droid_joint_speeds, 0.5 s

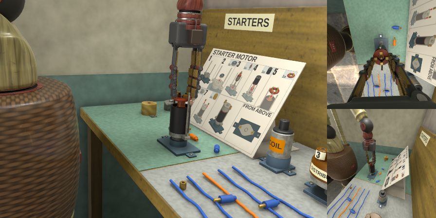R joints 3 9 24 114 -1 34 87, 486 -29 173, -1 -1 -100, 100 0 -1, 45. Torso joints 275. Camera 61 -741 347, 44 86 -27, 90 -44 6

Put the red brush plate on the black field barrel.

[0.00, 0.06, 0.04, -0.02, 0.00, -0.09, 0.00, 0.73, 0.000]
